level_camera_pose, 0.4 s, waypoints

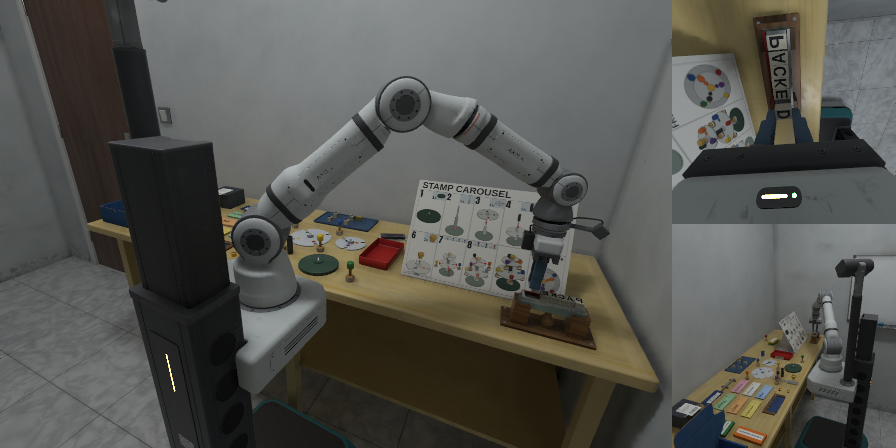R 461 400 666, -1 100 0, -44 0 -90, 23. Base. Camera 518, 0 37 93, 100 -1 0
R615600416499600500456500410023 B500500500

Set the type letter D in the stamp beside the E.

R616604416499600500456500410000
